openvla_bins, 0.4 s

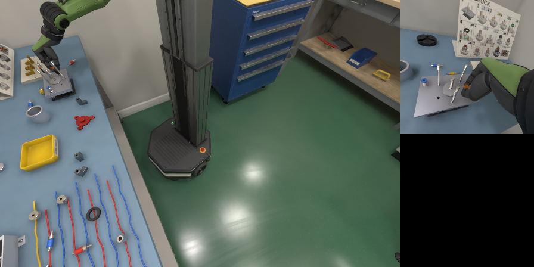R -655 -292 748, -3 75 66, -100 -4 1, 1, tips 15 35 124, 16 56 126, 6 45 63, -10 43 56. Base. Camera 1417, 2 -55 -83

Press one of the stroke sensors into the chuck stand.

128 129 130 128 127 126 0 128 128 128 128 128 128 128 128 128 128 128 128 128 128 128
